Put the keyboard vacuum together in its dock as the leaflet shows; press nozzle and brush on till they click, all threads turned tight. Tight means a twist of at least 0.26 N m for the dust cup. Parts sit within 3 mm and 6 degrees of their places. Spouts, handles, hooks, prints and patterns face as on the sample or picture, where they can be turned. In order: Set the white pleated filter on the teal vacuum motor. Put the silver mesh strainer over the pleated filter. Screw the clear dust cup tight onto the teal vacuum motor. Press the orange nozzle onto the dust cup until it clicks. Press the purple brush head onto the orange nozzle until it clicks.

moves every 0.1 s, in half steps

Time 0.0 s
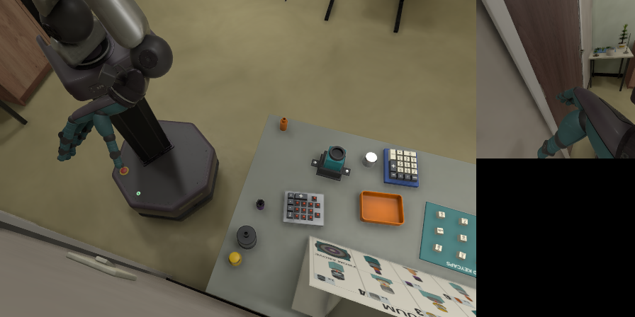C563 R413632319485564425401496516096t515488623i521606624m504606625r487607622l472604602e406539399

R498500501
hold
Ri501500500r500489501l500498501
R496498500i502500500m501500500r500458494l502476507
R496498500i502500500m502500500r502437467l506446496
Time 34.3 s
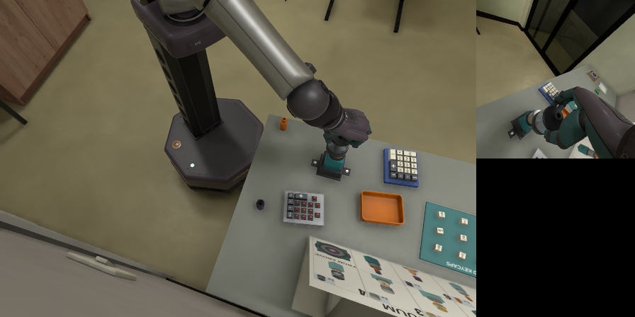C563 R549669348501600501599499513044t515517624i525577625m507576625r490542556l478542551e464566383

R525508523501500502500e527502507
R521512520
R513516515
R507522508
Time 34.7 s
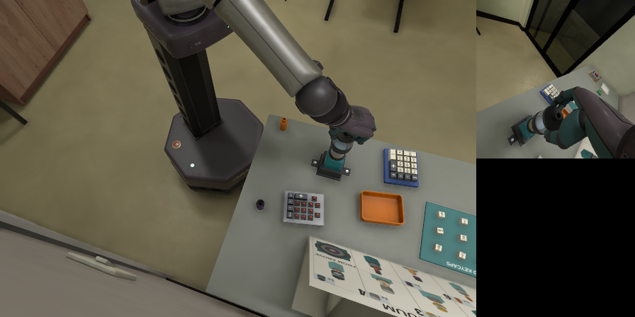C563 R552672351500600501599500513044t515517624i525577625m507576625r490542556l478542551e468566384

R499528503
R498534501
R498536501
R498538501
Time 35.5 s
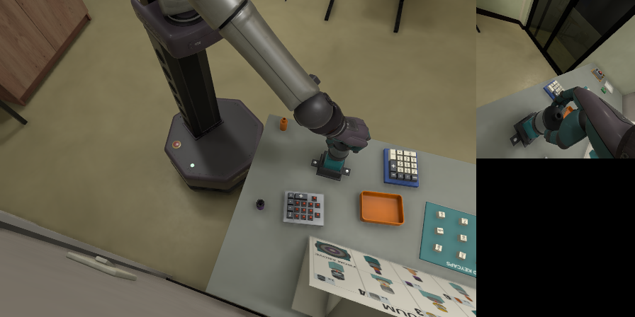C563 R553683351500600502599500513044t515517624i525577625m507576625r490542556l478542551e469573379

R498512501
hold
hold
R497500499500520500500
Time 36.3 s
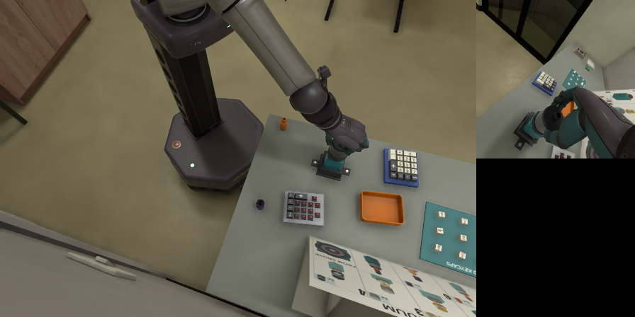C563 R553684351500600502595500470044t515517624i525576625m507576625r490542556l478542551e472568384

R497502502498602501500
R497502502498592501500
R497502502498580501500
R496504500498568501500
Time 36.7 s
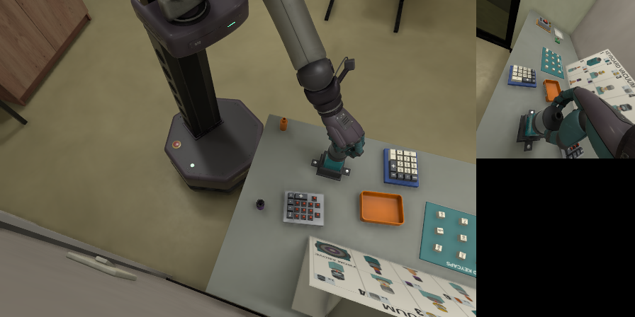C563 R552684351501600501567500426044t515517624i525576625m507576625r490542556l478542551e490562402

R496504500498560501500
R496504500501558502500m499485496r499501500
R497504499501560502500e648588689
R498504501498564501500e635620690
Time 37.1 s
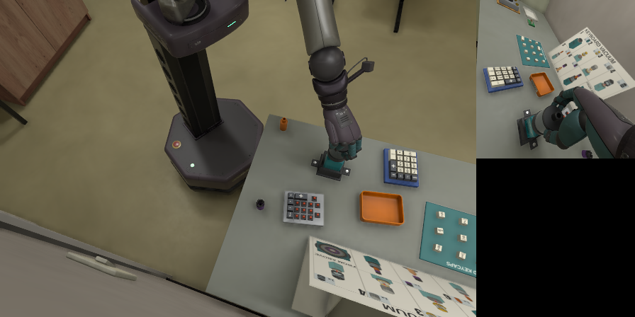C563 R552684351502600502538501408044t516516624i525576625m506575625r490543556l478542551e513568429

R498502501498568501500
R498502501498574501500
R498502501499586503500
R499502503499598503500
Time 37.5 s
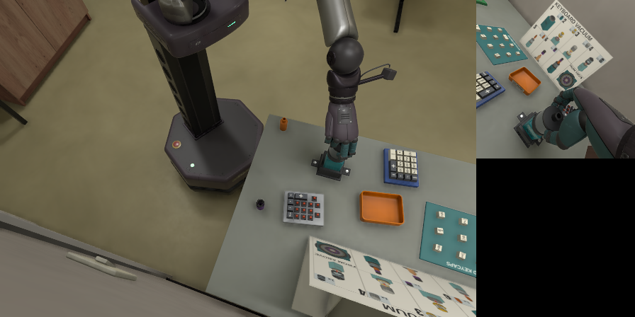C563 R552684351503600501495501400044t515516624i525576625m506575625r490543556l478542551e529592454

R499502503499610503500
R499502503499620503500
R498502501499626503500
R497502502500630504500e511574408
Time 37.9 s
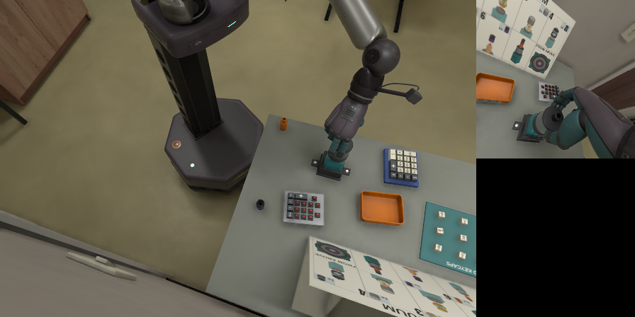C563 R553684351503600499434501425044t514516624i525576625m506575625r490543556l478542551e534615457

R496504500500630504500
R494504501502628503500
R494502501502612503500
R494502501504590502500t505529493i497485497m500487497
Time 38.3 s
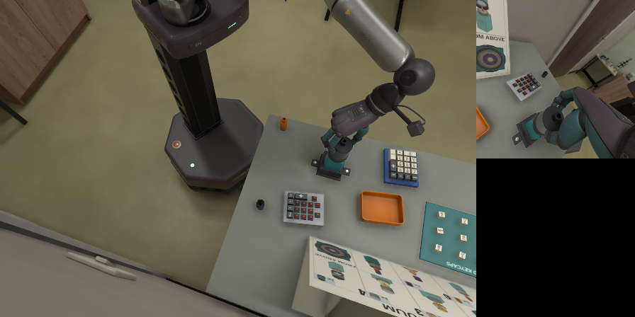C563 R553684351501600498401500485044t514517624i525576625m506575625r490543556l478542551e534621437

R497500502503558501500t502512498i499494499m500495499
R497500502503532501500t500499500i500501500m500501500
R497500502t500497500i501502500m500503500
Rt500496500i500504500m500504500
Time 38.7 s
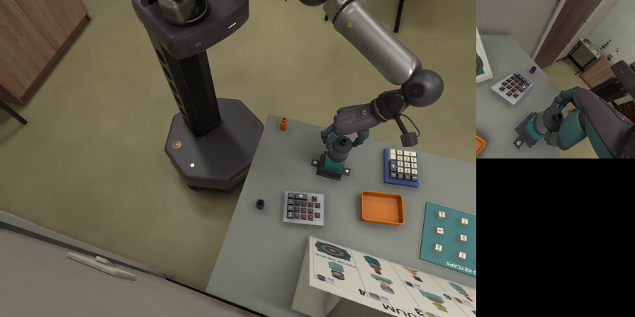C563 R553684351500600498400500505049t513514624i525578625m506578626r490543556l478542551e533621427

Rt501490500i500510500m500510500r500498503l500499503
Rt501493500i499508500m501510499r501497504
Rt501496500i499504500m501505500r500498506l501498506
Rt501500500l501499503
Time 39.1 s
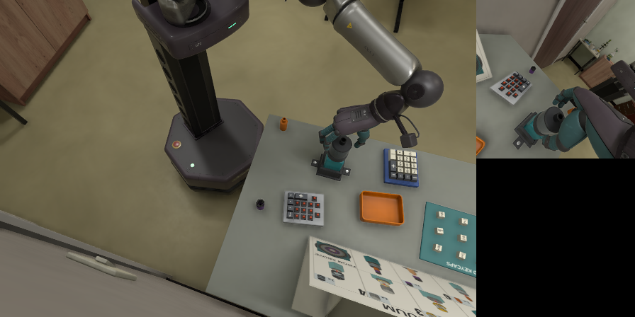C563 R553684351500600499400500505065t514507624i524586625m507588625r490540561l478540556e532621427

R497498502500490500500m500498500l500500503
R496498500500470500500r500500502l500500502
R497498502499440498500t500501500r500500502
R496498500499406498500r500500502
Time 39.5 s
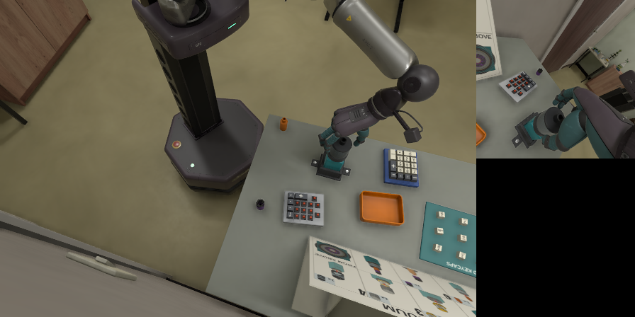C563 R553685351501600499401500484063t515507624i524586625m506586625r490540564l478540558e534620432

R497498502499380498500r500500502l501500501e512484636
R496498500498366501500
R496496500498360501500
R495496499498358501500l500499501
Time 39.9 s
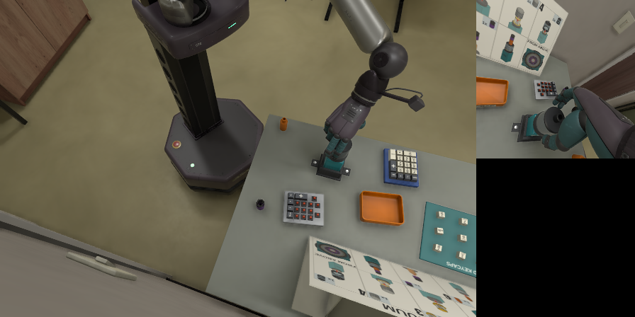C563 R553685351502600501439502421063t515508624i524586625m506586625r490540566l479540559e534615453

R494498501498362501500e474382543
R494498501496374500500
R494500501497386499500
R493500500497400499500
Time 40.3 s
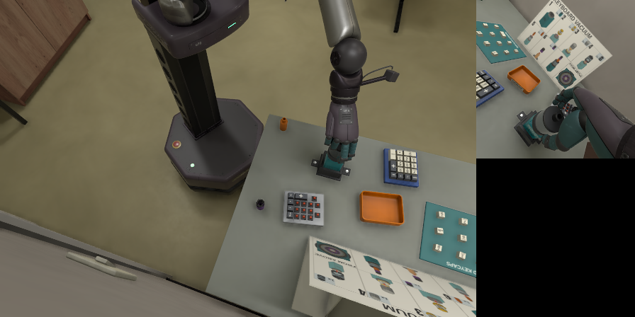C563 R552685351501600502507502400063t515508624i524586625m506586625r490540566l478539560e529593454

R496498500497416499500
R498494501496428498500
R501492502498434497500
R500490500499434498500
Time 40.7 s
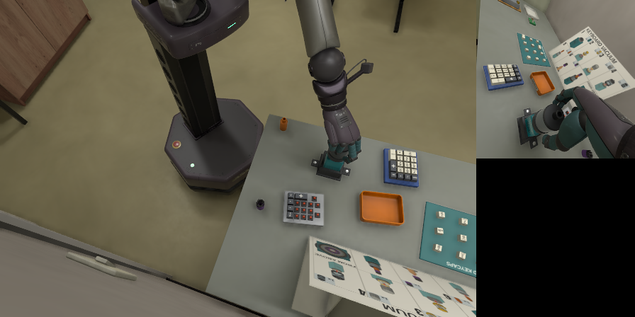C563 R552686351500600501547501412063t515508624i524586625m506586625r490540566l478539560e512568428

R502490499499432498500
R502490499499432498500
R502492499501432497500
R500494500501426497500
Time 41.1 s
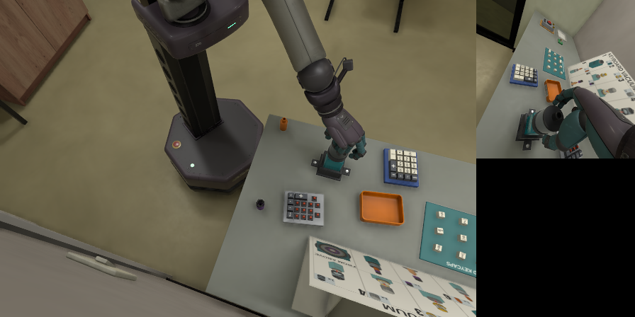C563 R552685351500600501577501437063t515508624i524586625m506586625r490540566l478539560e490562402

R500496500503404498500e368546368
R499498498502382496500
R498496497502368496500e402588386
R495498496502362496500
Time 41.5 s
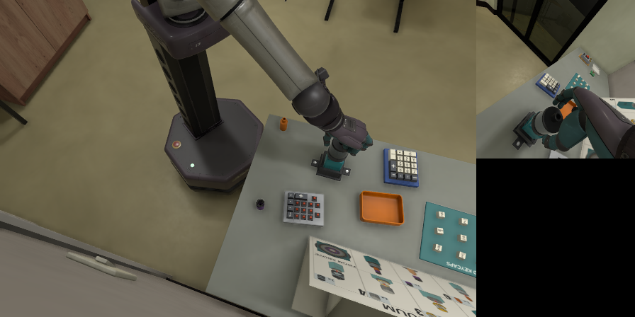C563 R553684351499600501600501497063t515508624i524586625m506586625r490540566l478539560e470571382

R495500499502360499500e493598432
R494502501502358499500
R495504503503358501500
R495504503503358501500
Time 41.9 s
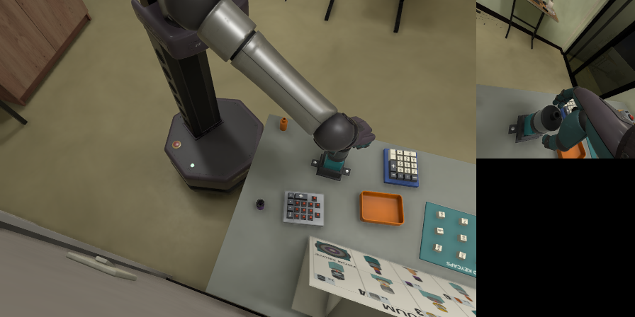C563 R553684351500600500571500571063t515508624i524586625m506586625r490540566l478539560e471587372

R495504503502358503500
R495504503502364503500
R494504506502382503500
R494502506502410503500t500505500i500495500m500495500
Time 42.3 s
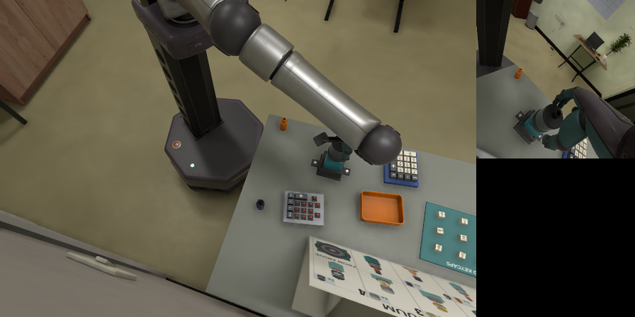C563 R553684351500600500504500600063t515508624i524586625m506586625r490540566l478539560e487603372

R494502506500446504500
R494504506500474504500t500505500i500495500m500495500
R495504503t500504500i500495500m500495500
Rt500504500i500495500m500495500
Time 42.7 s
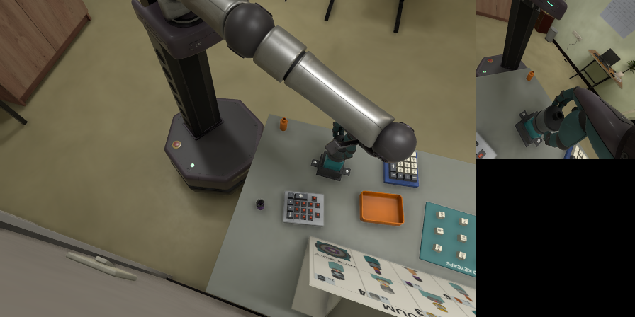C563 R553685351499600500487500599051t515514624i524580625m506580625r490540566l478539560e494608375

Rt500504500i501500500m500501500
Rt500504500i500501500m500502500
Rt500506499i500496499m500496499
Rt501517497i499489499m500489498r500500498l501501498
Rt502528493i499483497m500483496r500500497
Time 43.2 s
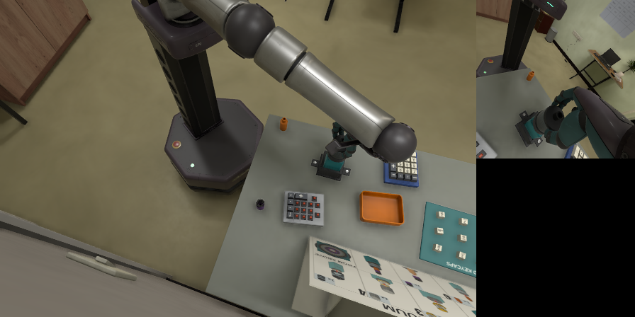C563 R553685351498600500487500599046t515518624i524578625m506579625r490540565l479539559e494608375

Rt502529492l501500497
R498498501500514500500t503531492i498483497m499483496r500500497l501500498
R498498501500536500500r500500497l501500498
R497498499499570498500l500500498
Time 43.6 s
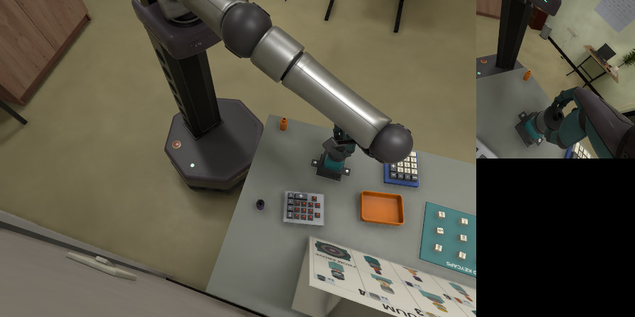C563 R553685351498600500498500600044t515518624i524578625m506578625r490540561l479540556e492607374

R497498499499602498500r500500497l500500498
R495500499499626498500
R496500500500638500500r500501497l500501498
R496500500500642500500
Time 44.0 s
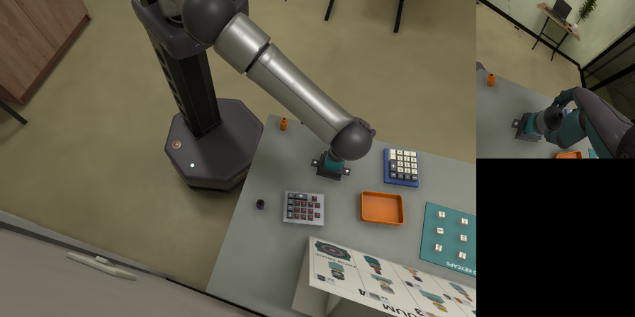C563 R553685351498600500563501578044t515518624i524577625m506578625r490541558l479540553e477594371

R496500500502642499500e430398527
R496500500501642497500t502531491m500484496r500501498l500501498
R496500500499642498500
R496500500500642500500
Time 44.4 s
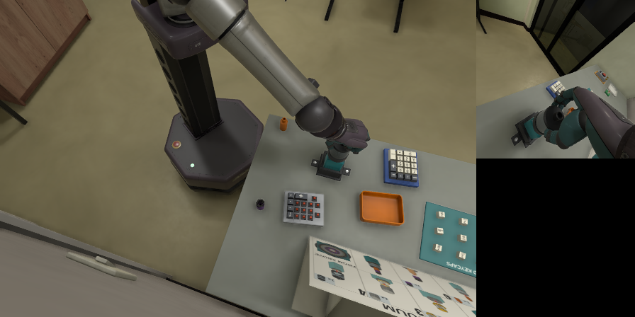C563 R553685351499600502600500507044t515518624i524577625m506578625r490542556l478541551e467577376

R496502500498640501500r500502499
R496502498498626501500
R496500498497604499500
R496502498497584499500
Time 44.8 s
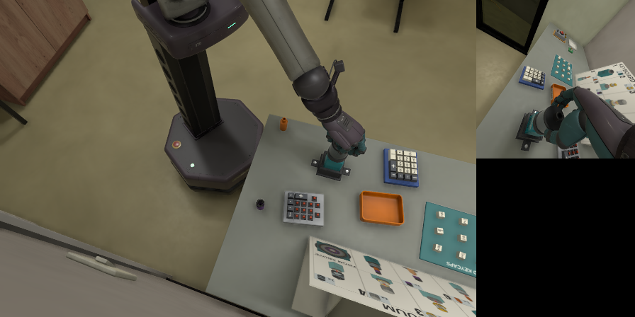C563 R552685352501600502581500441044t515518624i524577625m506578625r490543556l478541551e481564393

R496502498498574501500
R496504500499568503500
R496504500499564503500
R498504501498562501500
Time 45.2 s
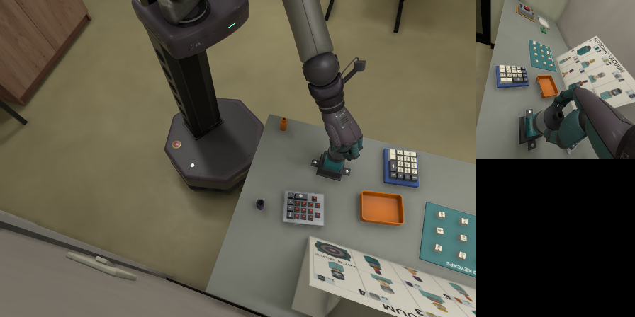C563 R552685351502600502552501414044t516518624i524577625m506578625r490543556l478541551e502563415

R498504501498560501500e640590682
R498504501499562503500t501530492e629620680
R500504500499572503500
R500502500499586503500
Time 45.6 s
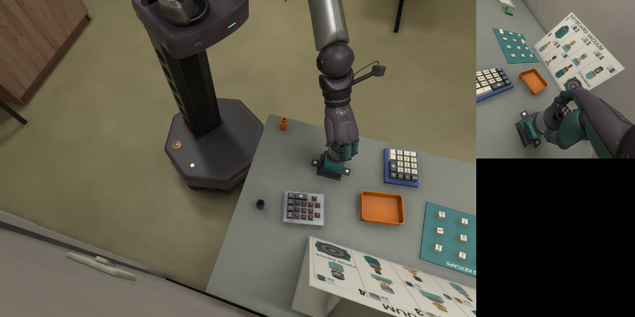C563 R552685351503600502515501401044t515517624i524577625m506577625r490543556l478541551e523579444

R501502502498600504500
R502502503498614504500
R500502504499624505500
R498502504499634505500e523626456
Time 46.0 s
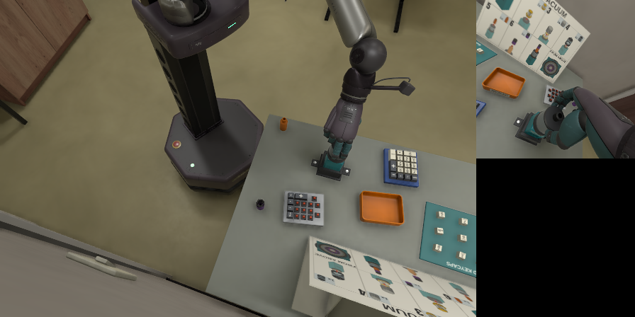C563 R553685351503600500452502412044t514517624i524577625m506577625r490543556l478541551e533609459

R497502502500638504500t503532491i499485497
R497502502500642504500
R495502503500636504500e497538351
R495502503502616503500
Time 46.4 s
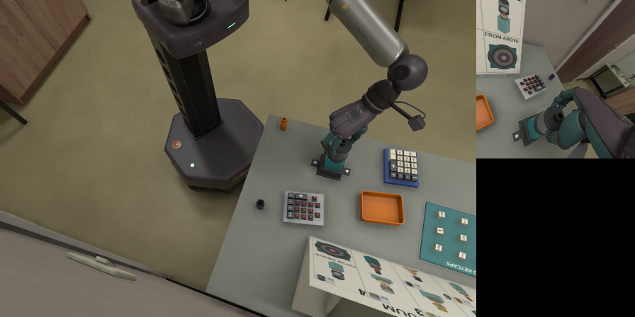C563 R553685351502600498404501473044t513518624i525576625m506578625r490543556l478541551e535621442

R495500503502590503500t503523495i498490498m500489497
R495500503504554502500t501507499i499497499m500497499
R495498503t500499500i500501500m500501500
Rt500497500i501503500m500503500
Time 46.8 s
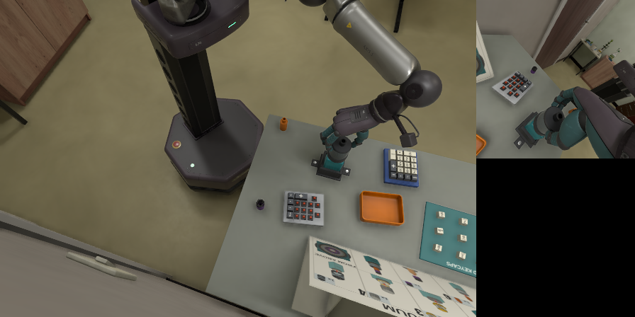C563 R553685351500600498400500504048t512515624i524578625m506579625r490543556l478541551e533622428

Rt501495500i500505500m500505500
Rt502490500i500509500m500509500r500499502l501498503
Rt503492500i499506500m500505500r500498506l501498505
R498500501500500500500t502496500r500498504l500499504
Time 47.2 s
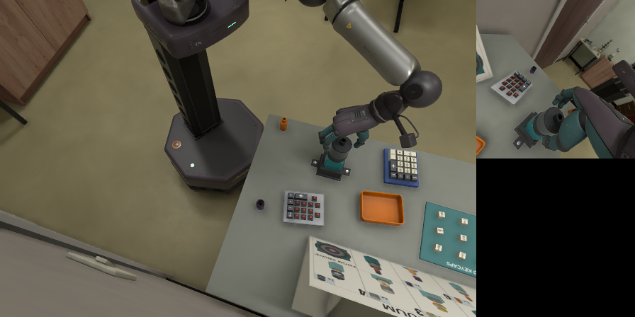C563 R553685351500600499400500504065t514506624i524586625m506586625r490541559l479539555e533622427

Rt501501500r500498506l500500502
Rr500499505l500500502
hold
R497498502500486500500
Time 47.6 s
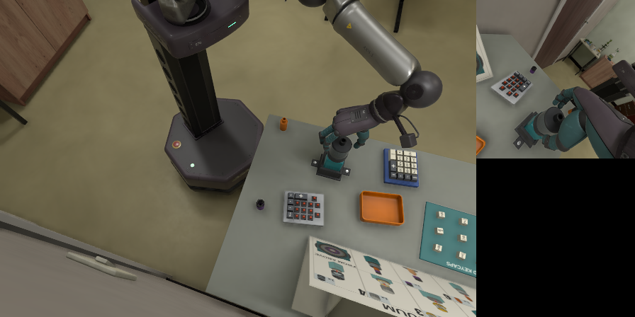C563 R553685351500600499400500504063t515508624i524586625m506586625r490540565l478539557e533622427

R497498502500464500500r500500501l500500502
R497498502500430500500e515500586
R497498502500398500500
R497498502500374500500l501500501e509490640
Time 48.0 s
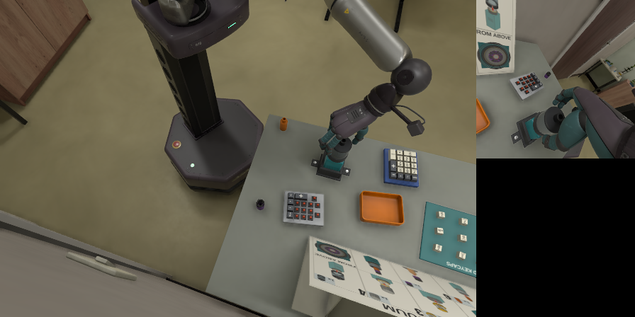C563 R553685351501600499407501463063t515508624i524586625m506586625r490540566l478539559e535621439

R496496500498362501500
R495496499497360499500
R493496500497362499500
R494496501497370499500
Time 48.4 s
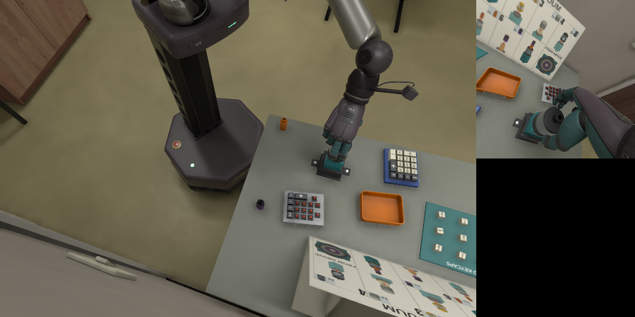C563 R553685351502600501461502408063t515508624i524586625m506586625r490540566l479539559e534613458

R494498501497384499500e465352483
R496500500497394499500
R496500500497408499500
R498496501497422499500
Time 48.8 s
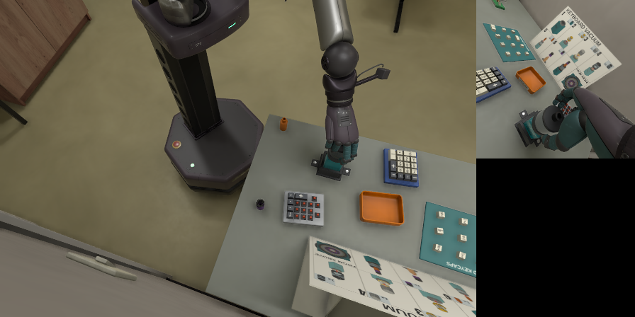C563 R552686351501600502520501402063t515508624i524586625m506586625r490540566l479539559e526586449

R498494501497434499500
R498494501499438498500
R498494501499440498500
R501492502499438498500
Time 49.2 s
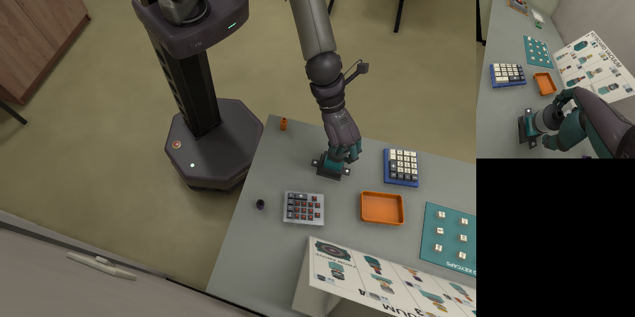C563 R552686351500600501553501415063t515508624i524586625m506586625r490540566l479539559e507566422

R503490501499436498500
R503492501501434497500
R502494499501432497500
R500496500501418497500e382532379
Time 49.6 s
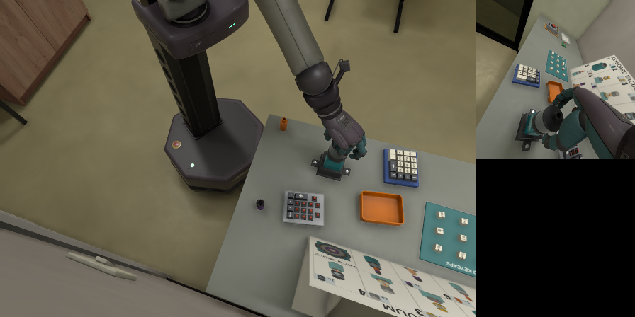C563 R552685351500600501581500441063t515508624i524586625m506586625r490540566l479539559e487563399

R500496500501394497500
R500498500502374499500
R497498499503362498500
R496500500502360499500
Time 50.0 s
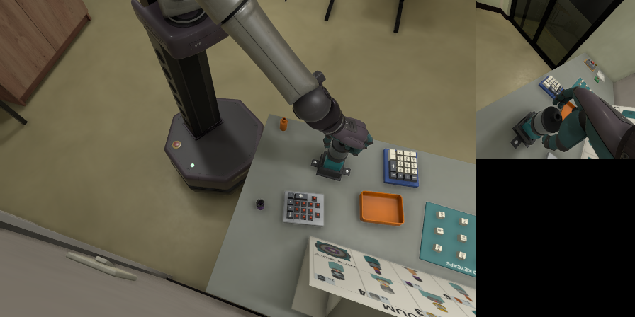C563 R553684351499600500600500508063t515508624i524586625m506586625r490540566l479539559e471572381

R494502501502358499500
R494504501503358501500
R495504503503358501500
R496504505504358502500
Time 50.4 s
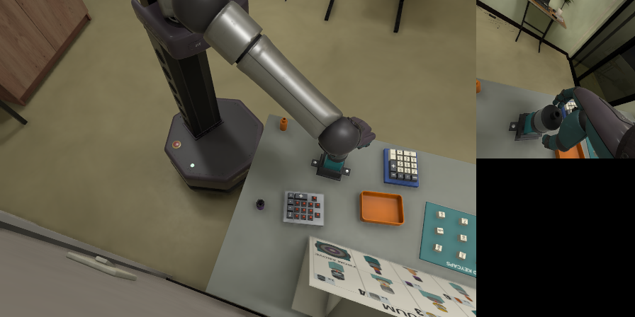C563 R553684350500600500563500578063t515508624i524586625m506586625r490540566l479539559e473588372

R494504506502358503500
R494504506502372503500
R494504506500396504500t500502500i500498500m500499500
R494504506500430504500t500505500i500494500m500495500
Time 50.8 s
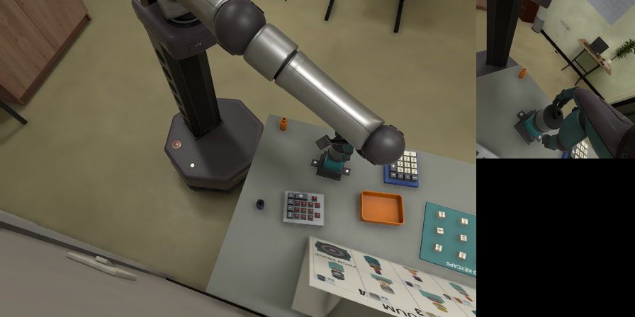C563 R553685350500600500498500600061t515509624i524585625m506586625r490540566l479539559e489604373

R497504506500462504500t500505500
Rt500505500i500495500m500495500
R497502502t500504500i500500501m500495500
R497500502501498502500t500504500i500501500m500495500
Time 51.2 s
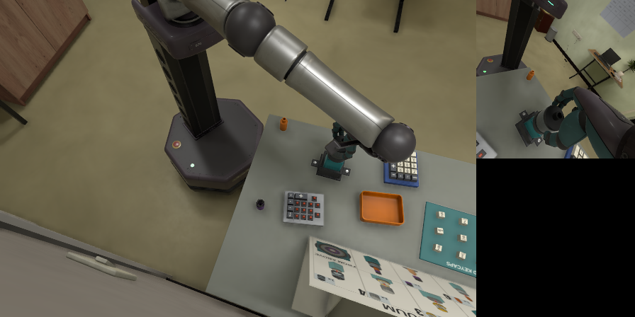C563 R553685351499600500487500599051t515514624i524581626m506580625r490540566l479539559e494608375

Rt500504500m500500499
Rt500504500m500501500
Rt500499500i500499500m500499500
R497500502500504500500t501511499i499493500m500491499r500500499l500500499
R497500502500522500500t502523495i499487499m500486497r500500497l500500497
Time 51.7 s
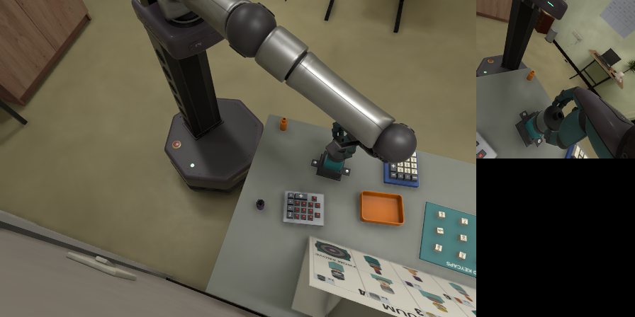C563 R553685351498600500487500599048t515517624i524580625m506579625r490540566l479539559e495608375

R497500499499548498500t502531492i499485498m500484496
R497498499499580498500r500500497
R496498500499606498500t503531491i499484497m499483495r500500497l501501498e414422478
R496498500500622500500m499482495l501501498
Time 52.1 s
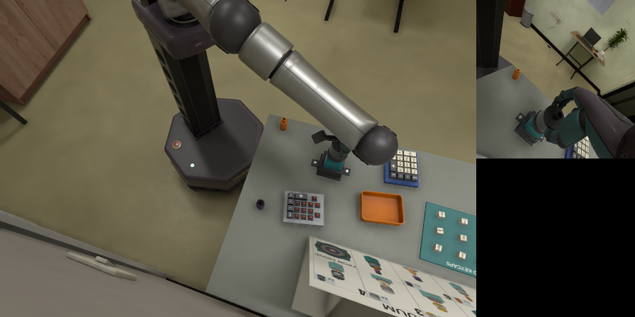C563 R553685351499600500524500597045t515519624i524579625m507578625r491540562l479540556e485600372

R496498500500628500500r500500497l500501498
R497498499502630499500
R497500499499630498500t502531491r499500497l500500498
R497500499499630498500
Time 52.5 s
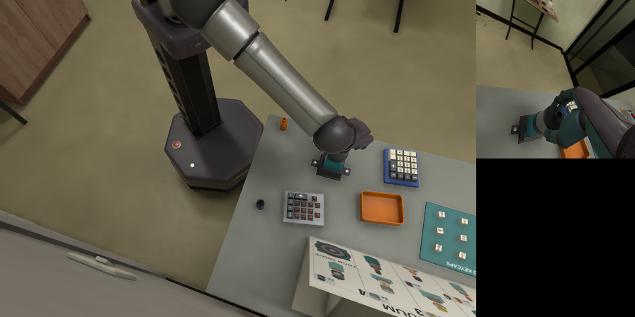C563 R553685351499600502584500555044t515518624i524578625m506578625r490540559l479541554e471585373

R496500500499626498500m500484496r500501498l500501498
R496500500499608498500
R497500499499582498500
R499498498498548501500r499501499l500500499
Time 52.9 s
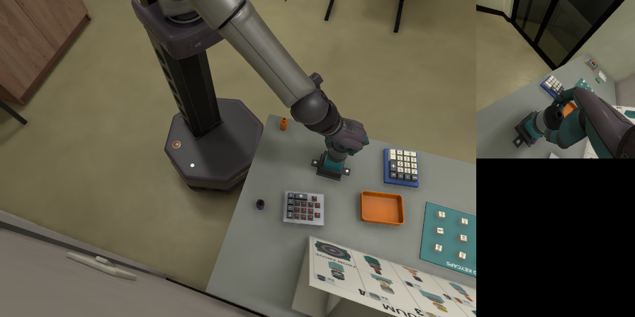C563 R552685351500600502600500494044t515518624i525578625m507578625r491541557l478542552e469573380

R499498498
R499500498500508500500
Rr500502499
hold
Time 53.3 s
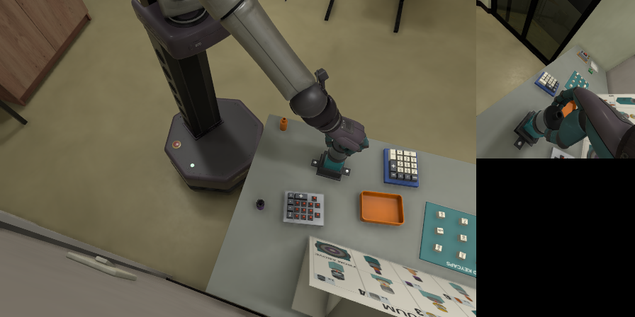C563 R552685351500600502599500483044t515518624i525578625m507578625r490542556l478541551e470571382

hold
hold
R498500501498514501500
R498500501498528501500
R498500501500544500500
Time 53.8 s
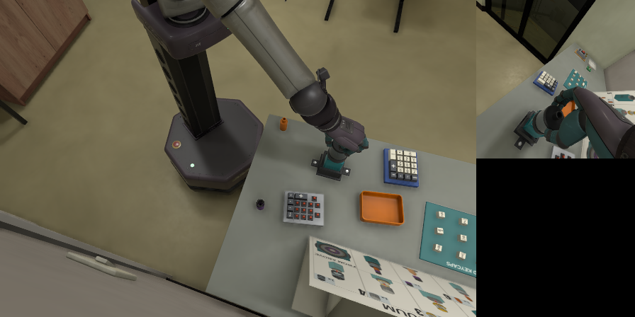C563 R552685351500600501597500477044t515518624i525578625m507578625r490543555l478541551e472570383

R498500501500554500500
R498500501500560500500
R498502501498562501500
R498502501498562501500
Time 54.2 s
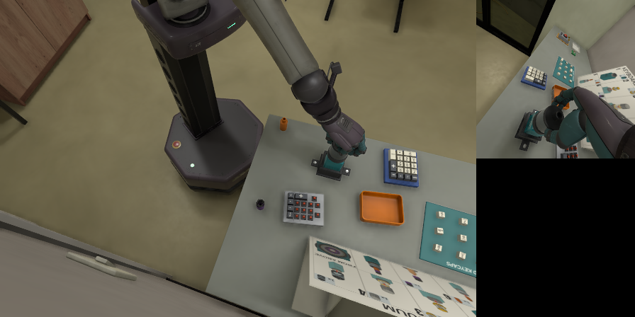C563 R552685351500600502585501447044t515518624i525578625m507578625r490543555l478541551e480565392

R498502501498562501500
R497502499500562500500
R496504500500562500500
R496504500500560500500
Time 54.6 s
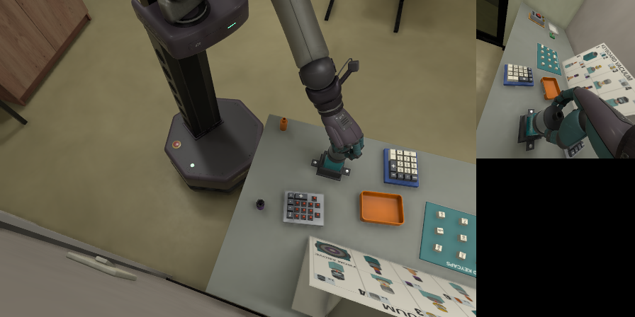C563 R552686351501600502561501421044t515518624i525578625m507577625r490543555l478541551e498563410

R496504500498558501500
R497504499498558501500t504532491
R497502499498560501500
R499502498498562501500
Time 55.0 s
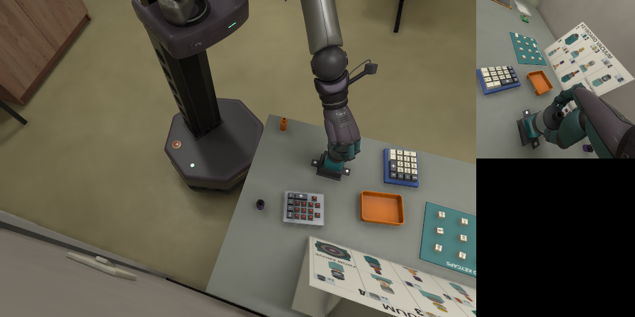C563 R552686351502600501532501405044t517518624i525578625m507577625r490543555l478541551e520575438

R500502500498562501500
R500500500498564501500
R498500501499564503500
R497502499499564503500
